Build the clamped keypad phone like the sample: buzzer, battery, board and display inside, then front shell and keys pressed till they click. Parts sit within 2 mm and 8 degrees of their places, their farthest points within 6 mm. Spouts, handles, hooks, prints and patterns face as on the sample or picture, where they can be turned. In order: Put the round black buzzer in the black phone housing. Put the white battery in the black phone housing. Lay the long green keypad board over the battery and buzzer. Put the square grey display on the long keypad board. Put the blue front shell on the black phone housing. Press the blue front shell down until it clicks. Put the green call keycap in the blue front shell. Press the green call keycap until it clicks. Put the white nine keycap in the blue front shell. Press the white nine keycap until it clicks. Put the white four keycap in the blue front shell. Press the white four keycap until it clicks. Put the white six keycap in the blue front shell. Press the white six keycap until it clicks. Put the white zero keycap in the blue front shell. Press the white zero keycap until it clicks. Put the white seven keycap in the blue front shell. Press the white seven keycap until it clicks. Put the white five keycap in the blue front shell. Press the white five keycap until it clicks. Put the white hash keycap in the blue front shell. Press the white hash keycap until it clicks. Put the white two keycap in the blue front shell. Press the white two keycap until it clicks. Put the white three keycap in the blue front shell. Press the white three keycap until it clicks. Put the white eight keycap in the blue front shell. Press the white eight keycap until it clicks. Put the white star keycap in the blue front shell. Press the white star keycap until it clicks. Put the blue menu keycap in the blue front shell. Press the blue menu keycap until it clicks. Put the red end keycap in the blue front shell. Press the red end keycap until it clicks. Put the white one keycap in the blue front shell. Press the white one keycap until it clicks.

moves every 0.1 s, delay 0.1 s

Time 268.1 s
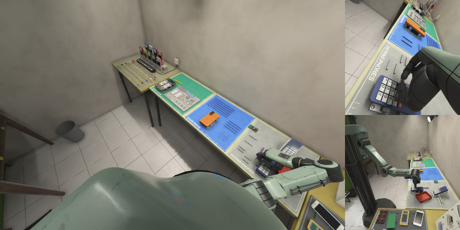C552 R641688304500600501444500583002t522541629i525569631m508554576r487552567e580633260 E540552

hold
hold
hold
R499502501
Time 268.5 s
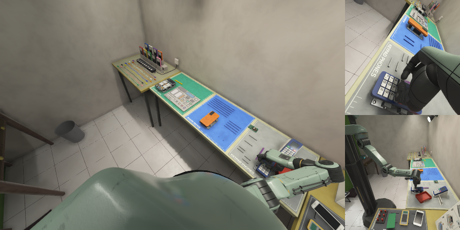C552 R642688303500600500443500582002t522541629i525569631m508554576r487552567e580632260 E540552

R499503501
R500503500
R500503500
R500503500
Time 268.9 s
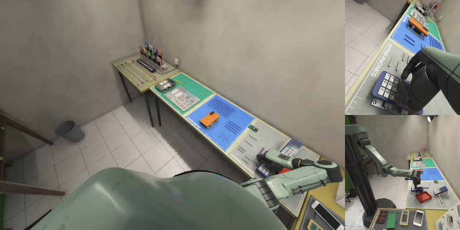C552 R642690303500600500443500582002t522541629i525569631m508554576r487552567e580632260 E540552

R500503500
hold
hold
Rt500504498i500496498
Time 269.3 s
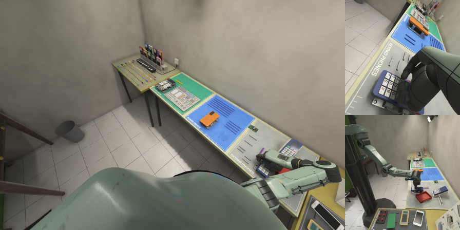C552 R642691303500600500443500582002t522541629i525569631m508554576r487552567e580632260 E540552

Rt500501499i500499499
Rt500499500i500501500
hold
Rt500499500i500501500
